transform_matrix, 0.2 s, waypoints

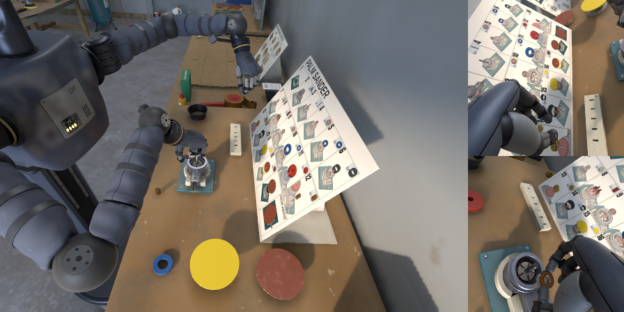R 415 72 114, -1 -1 -100, 60 80 -1, 12, tips 18 28 107, 18 64 108, 6 45 63, -10 42 56, -22 42 51. L 522 361 213, 0 0 -100, -64 77 0, 2, tips 15 -35 124, 16 -60 126, 6 -43 74, -10 -41 66, -21 -39 60. Base. Camera 624 -430 656, -10 70 -70, 98 20 6
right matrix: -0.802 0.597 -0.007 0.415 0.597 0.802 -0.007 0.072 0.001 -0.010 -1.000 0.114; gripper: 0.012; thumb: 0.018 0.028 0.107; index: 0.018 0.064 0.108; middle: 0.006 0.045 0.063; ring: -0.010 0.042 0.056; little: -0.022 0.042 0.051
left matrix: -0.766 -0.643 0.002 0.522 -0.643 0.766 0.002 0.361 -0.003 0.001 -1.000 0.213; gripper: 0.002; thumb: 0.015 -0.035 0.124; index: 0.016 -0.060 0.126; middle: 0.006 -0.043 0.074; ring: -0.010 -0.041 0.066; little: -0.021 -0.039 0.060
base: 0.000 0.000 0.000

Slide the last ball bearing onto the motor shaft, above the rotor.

right matrix: -0.770 0.638 0.002 0.420 0.638 0.770 -0.007 0.099 -0.006 -0.004 -1.000 0.107; gripper: 0.000; thumb: 0.018 0.031 0.105; index: 0.019 0.060 0.106; ring: -0.011 0.044 0.055
left matrix: -0.766 -0.643 0.002 0.522 -0.643 0.766 0.002 0.361 -0.002 0.000 -1.000 0.214; thumb: 0.015 -0.035 0.125; index: 0.015 -0.059 0.126; little: -0.021 -0.039 0.059
